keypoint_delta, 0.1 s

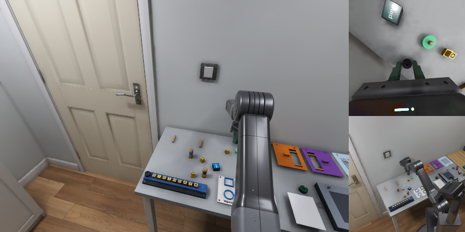R 365 685 745, 0 100 0, -81 0 -59, 31. Base. Camera 1507, 0 57 82, 100 0 0

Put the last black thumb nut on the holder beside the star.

R500500500475500482525500518 B500500500
